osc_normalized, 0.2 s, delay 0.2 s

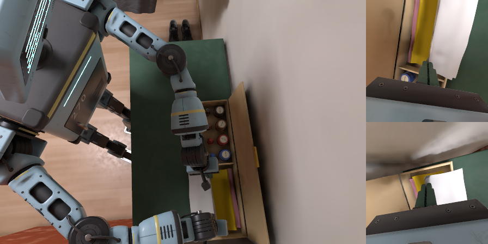R 690 -273 115, 37 -6 -93, -86 -40 -32, 2. L 603 -95 113, 41 -14 -90, -86 -39 -33, 2. Base. Camera 517 -168 1039, -9 25 -96, 94 35 0

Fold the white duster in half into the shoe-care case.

[0.066, 0.033, -0.089, 0.036, -0.094, -0.001, 1.00, 0.066, 0.030, -0.085, 0.042, -0.078, -0.002, 1.00, 0.000, 0.000, 0.000]
